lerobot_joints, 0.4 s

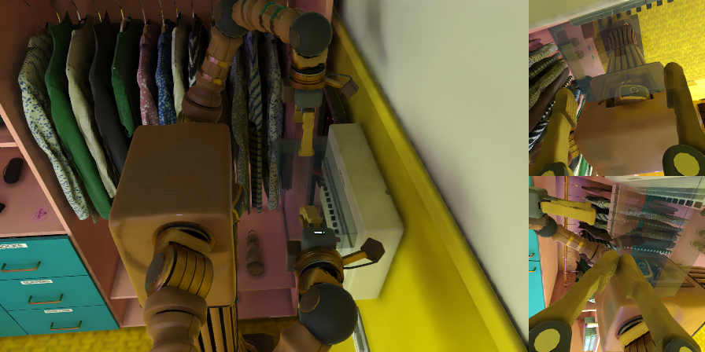R joints 139 90 80 124 -15 -63 48, 282 -217 1540, 5 97 -25, -4 -24 -97, 0. L joints 160 8 70 82 -22 -97 66, 299 -7 1561, 0 1 -100, 0 -100 -1, 100. Torso joints 643. Camera 178 -645 2039, 5 73 -68, 100 -7 0
{"right_j1.pos": 139.3, "right_j2.pos": 90.5, "right_j3.pos": 80.3, "right_j4.pos": 124.4, "right_j5.pos": -14.5, "right_j6.pos": -63.5, "right_j7.pos": 48.1, "right_grip.pos": 0, "left_j1.pos": 160.1, "left_j2.pos": 7.6, "left_j3.pos": 69.9, "left_j4.pos": 82.4, "left_j5.pos": -22.4, "left_j6.pos": -96.9, "left_j7.pos": 65.7, "left_grip.pos": 100, "t1.pos": 642.5}

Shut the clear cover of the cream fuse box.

{"right_j1.pos": 136.1, "right_j2.pos": 96.2, "right_j3.pos": 78.2, "right_j4.pos": 136.3, "right_j5.pos": -19.9, "right_j6.pos": -57.9, "right_j7.pos": 50.0, "right_grip.pos": 0, "left_j1.pos": 160.1, "left_j2.pos": 7.6, "left_j3.pos": 69.9, "left_j4.pos": 82.4, "left_j5.pos": -22.4, "left_j6.pos": -96.9, "left_j7.pos": 65.7, "left_grip.pos": 100, "t1.pos": 642.5}
